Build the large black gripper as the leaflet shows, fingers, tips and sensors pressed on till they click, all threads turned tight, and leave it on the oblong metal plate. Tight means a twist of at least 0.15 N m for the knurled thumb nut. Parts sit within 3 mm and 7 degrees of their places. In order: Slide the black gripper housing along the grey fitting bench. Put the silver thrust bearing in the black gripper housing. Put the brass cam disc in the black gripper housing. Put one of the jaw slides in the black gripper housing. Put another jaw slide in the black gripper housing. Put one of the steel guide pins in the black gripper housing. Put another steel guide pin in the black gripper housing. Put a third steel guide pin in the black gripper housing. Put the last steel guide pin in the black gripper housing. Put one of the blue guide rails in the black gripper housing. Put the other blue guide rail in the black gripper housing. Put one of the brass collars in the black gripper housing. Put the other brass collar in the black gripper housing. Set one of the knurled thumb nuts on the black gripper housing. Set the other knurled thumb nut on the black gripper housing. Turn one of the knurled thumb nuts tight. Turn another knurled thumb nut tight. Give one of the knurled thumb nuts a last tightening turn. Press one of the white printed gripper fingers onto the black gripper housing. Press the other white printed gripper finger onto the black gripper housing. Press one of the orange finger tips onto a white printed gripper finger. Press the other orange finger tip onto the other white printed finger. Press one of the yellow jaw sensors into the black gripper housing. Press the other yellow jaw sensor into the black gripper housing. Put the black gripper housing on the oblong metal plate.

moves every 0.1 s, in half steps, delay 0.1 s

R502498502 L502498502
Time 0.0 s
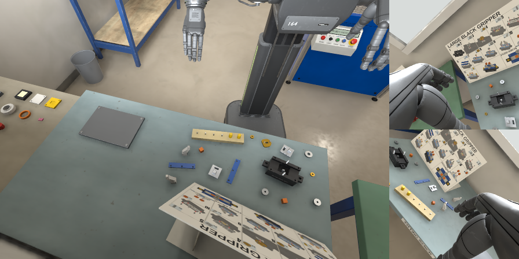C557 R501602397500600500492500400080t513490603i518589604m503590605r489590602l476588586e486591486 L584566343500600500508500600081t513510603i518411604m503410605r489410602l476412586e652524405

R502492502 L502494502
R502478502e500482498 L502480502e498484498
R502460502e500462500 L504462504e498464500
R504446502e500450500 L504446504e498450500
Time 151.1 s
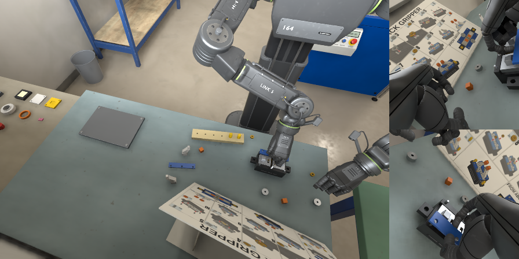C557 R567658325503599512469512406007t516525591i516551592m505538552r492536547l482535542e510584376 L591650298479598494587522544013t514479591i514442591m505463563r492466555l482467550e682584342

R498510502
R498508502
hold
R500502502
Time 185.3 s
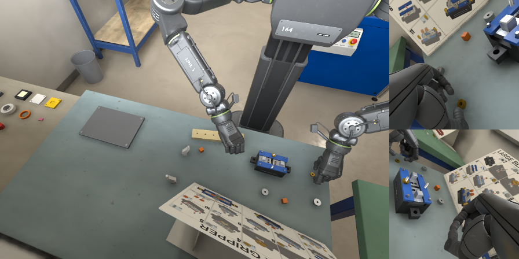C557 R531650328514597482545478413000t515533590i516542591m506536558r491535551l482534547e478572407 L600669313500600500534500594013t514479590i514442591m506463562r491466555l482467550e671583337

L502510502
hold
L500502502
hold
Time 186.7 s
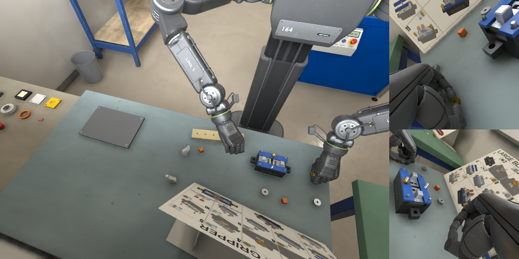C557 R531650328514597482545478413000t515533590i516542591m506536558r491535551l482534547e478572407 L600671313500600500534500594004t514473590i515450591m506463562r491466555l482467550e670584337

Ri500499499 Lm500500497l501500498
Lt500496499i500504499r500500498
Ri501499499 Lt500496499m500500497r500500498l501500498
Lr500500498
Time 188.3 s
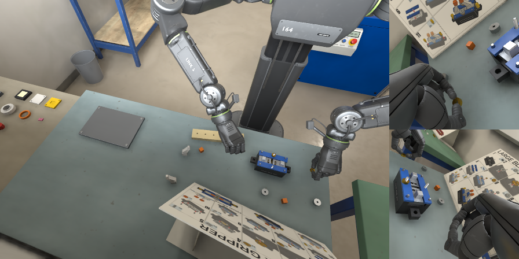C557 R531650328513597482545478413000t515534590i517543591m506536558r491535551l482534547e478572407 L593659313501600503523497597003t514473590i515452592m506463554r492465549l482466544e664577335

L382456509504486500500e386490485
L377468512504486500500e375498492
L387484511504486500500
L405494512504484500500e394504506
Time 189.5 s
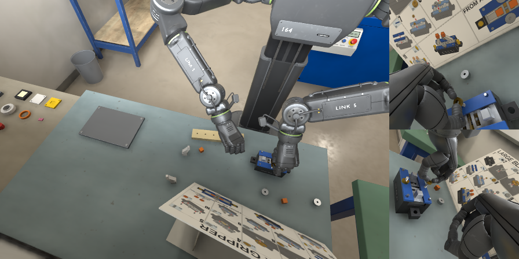C557 R531650328514597482545478413000t515534590i517543591m506536558r491535551l482534547e478572407 L562654315501600507506492600003t514473590i515452592m506463554r492465549l482466544e632577334

L502498502496500498500
L504498502492500497500
L504496502488500497500
L504496502488500497500
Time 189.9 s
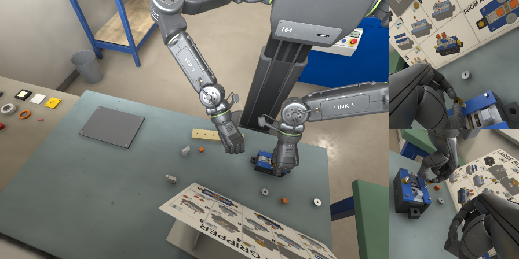C557 R531650328514597482545478413000t515534590i517543591m506536558r491535551l482534547e478572407 L562654315503600504506496600003t514473590i515452592m506463554r492465549l482466544e631577335

L502502502490500497500
L502506502
L502512502
L504512502
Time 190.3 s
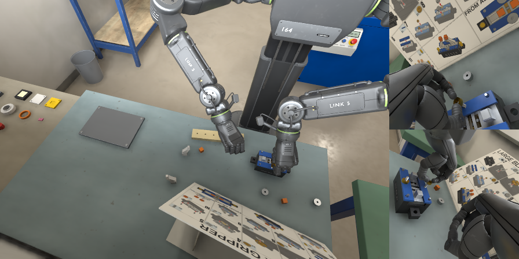C557 R531650328514597482545478413000t515534590i517543591m506536558r491535551l482534547e478572407 L562655315504600499506500600003t514473590i515452592m506463554r492465549l482466544e630577335

L504512502
L502512502
L502510502
L502508502
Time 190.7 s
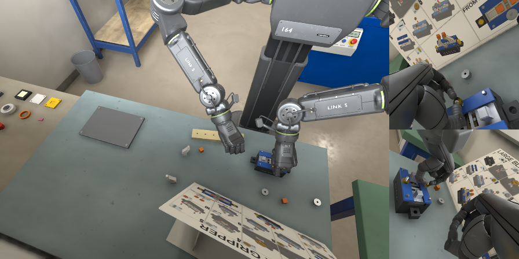C557 R531650328514597482545478413000t515534590i517543591m506536558r491535551l482534547e478572407 L562657315504600499506500600003t514473590i515452592m506463554r492465549l482466544e630579335

hold
hold
hold
Lt501496499i501503498
Lt500499500i500501500
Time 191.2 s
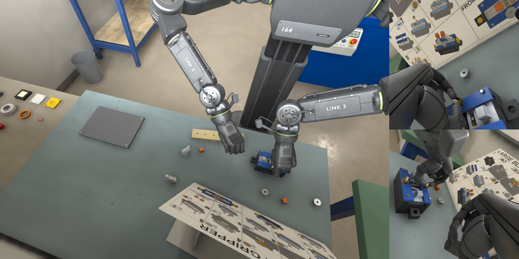C557 R531650328514597482545478413000t515534590i517543591m506536558r491535551l482534547e478572407 L562658315504600499506500600003t514473590i516452592m506463554r492465549l482466544e630579335

Lt500501500i500499500
Lt500502500
Lt500503500i500497500
Lt500506501i499493500m500500503r500500502l500501502
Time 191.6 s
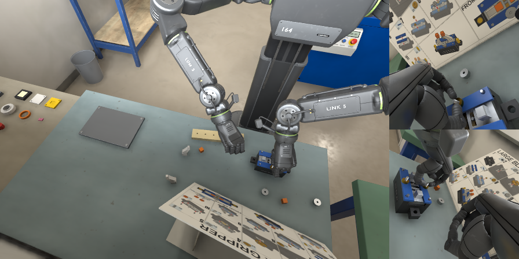C557 R531650328514597482545478413000t515534590i517543591m506536558r491535551l482534547e478572407 L562658315504600499506500600005t514475590i516450592m506463554r492465549l482466544e630579335

Lt500503500i499493500m500500505r500500503l500501503
Lm500500505r500501503
L502496500m500500505r500500502
L502486500r500500502l500500501
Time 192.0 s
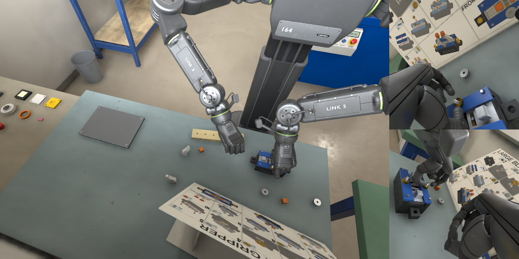C557 R531650328514597482545478413000t515534590i517543591m506536558r491535551l482534547e478572407 L562658315504600499506500600011t514478590i515444592m506463560r492466552l482467547e630579335

L502476502r500500502l500500501e504482498
L502466502l500500501e506476498
L502462502r500500502l501500501e506476498
L502460502l501500501e504472498
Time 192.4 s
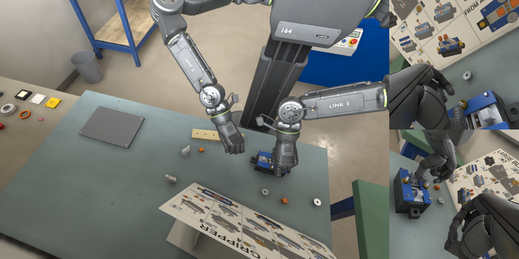C557 R531650328514597482545478413000t515534590i517543591m506536558r491535551l482534547e478572407 L562653315504600499506501600011t514477590i515444592m506463562r492466554l482467548e630576335

L504468502l500500501e504478498
L504478500l500500501
Lr500501501
L502496502
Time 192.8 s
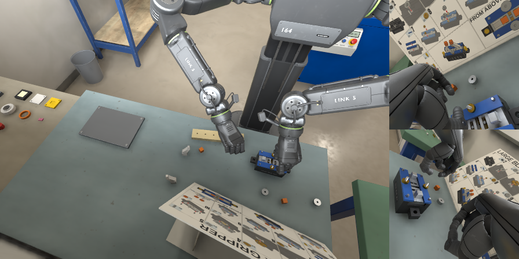C557 R531650328514597482545478413000t515534590i517543591m506536558r491535551l482534547e478572407 L562649315504600499506500600011t514477590i515444592m506463562r492466555l482467549e631573335

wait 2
Lt500501501i500499502m500500501
Lt501506507i500492508m499499510
Lt500517513i501480513m498492527
Lt500525512i503474510m499469539
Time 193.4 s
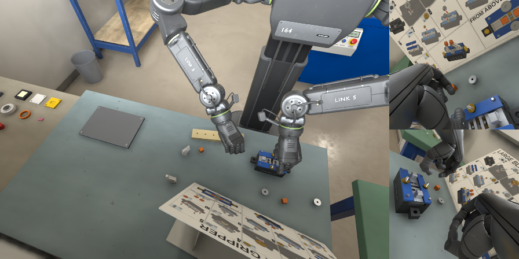C557 R531650328514597482545478413000t515534590i517543591m506536558r491535551l482534547e478572407 L562649315504600499506500600023t515484598i514434601m505463574r492467556l482467550e631573335

Lt499525506i504477504m500450532
Lt499517501i505487500m501460516
Lt499508499m502476502
Lt499504499m501490499
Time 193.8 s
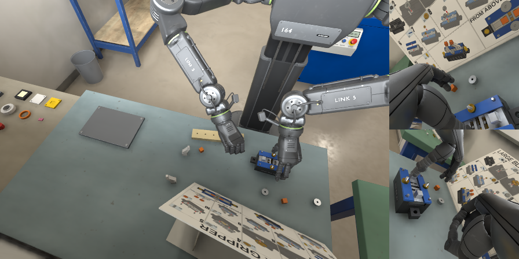C557 R531650328514597482545478413000t515534590i517543591m506536558r491535551l482534547e478572407 L562649315504600499506500600081t513509604i520411604m505416606r492467556l482467550e631573335

hold
hold
hold
R489500507 L496500478500494502500t500498500i500502500m500502500
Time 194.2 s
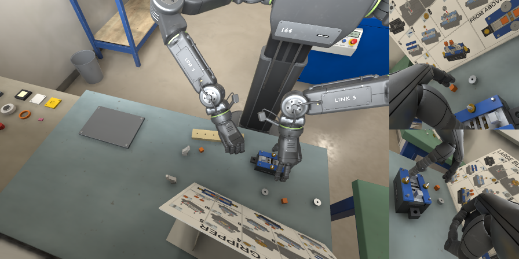C557 R531650328514597482545478413000t515534590i517543591m506536558r491535551l482534547e478572407 L562649315504600499506500600081t513511603i520412605m505411605r492467556l482467550e631573335

R475500510 L489504457500488502500t500493501i500507500m500508500
R467500513 L481514435500482504500t500488501i500511500m500513500
R471500510 L476524426500480504500t500485501i500509499m500513500
R481500510 L479534433498480504500t500486500i500510499m500512500
